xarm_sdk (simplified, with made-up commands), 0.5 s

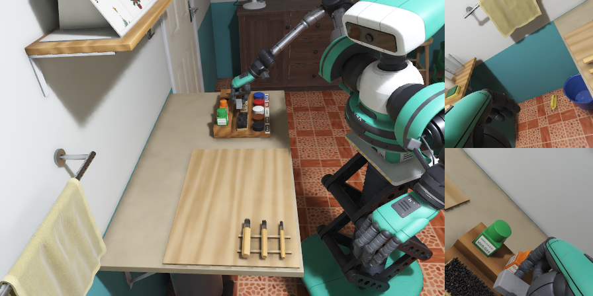R 346 -535 117, 8 -9 -99, 97 -22 10, 10, tips 15 29 124, 15 64 125, 7 45 63, -10 43 56, -22 42 50. L 334 419 263, 0 -1 -100, -100 2 0, 85, tips 15 3 125, 21 -97 125, 4 -97 125, -12 -97 122, -28 -98 106. Base. Camera 718 800 857, -17 -80 -58, -96 26 -8
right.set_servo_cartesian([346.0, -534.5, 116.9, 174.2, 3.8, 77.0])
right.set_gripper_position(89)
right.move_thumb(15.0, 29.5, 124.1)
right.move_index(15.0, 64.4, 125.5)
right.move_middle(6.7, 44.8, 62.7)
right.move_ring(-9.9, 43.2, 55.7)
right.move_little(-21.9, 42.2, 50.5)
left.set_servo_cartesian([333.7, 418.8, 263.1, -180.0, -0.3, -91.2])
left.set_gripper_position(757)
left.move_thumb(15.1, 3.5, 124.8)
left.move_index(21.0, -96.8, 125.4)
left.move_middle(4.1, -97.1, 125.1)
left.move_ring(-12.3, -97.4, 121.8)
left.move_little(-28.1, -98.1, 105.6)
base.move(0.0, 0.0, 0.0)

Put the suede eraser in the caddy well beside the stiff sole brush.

right.set_servo_cartesian([295.5, -649.7, 99.8, 172.7, 4.9, 71.9])
right.set_gripper_position(0)
right.move_thumb(17.0, 51.0, 116.6)
right.move_index(18.6, 42.4, 117.7)
right.move_middle(6.6, 44.8, 62.8)
right.move_ring(-10.1, 43.4, 55.6)
right.move_little(-21.6, 42.2, 50.4)
left.set_servo_cartesian([334.0, 418.9, 263.1, -180.0, -0.3, -91.2])
left.set_gripper_position(754)
left.move_index(21.1, -96.8, 125.7)
left.move_middle(4.1, -96.6, 124.9)
left.move_ring(-12.4, -96.9, 121.9)
base.move(0.1, -0.1, 0.0)
